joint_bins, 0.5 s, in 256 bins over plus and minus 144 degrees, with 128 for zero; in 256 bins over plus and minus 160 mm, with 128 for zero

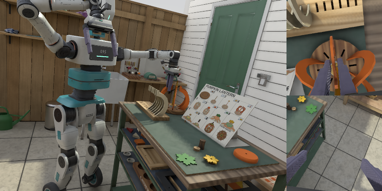R joints 152 51 -112 113 107 -90 66, 441 -252 401, 49 -9 -87, -17 -99 0, 128. L joints 107 69 -100 95 97 -96 -94, 451 412 177, 0 0 -100, -86 50 0, 16. Torso joints 403. Base. Camera 1191 -903 459, -57 78 -24, 77 61 16

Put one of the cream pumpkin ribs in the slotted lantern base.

128 128 128 128 128 128 128 255 132 127 126 127 129 126 128 32 127 128 128 128
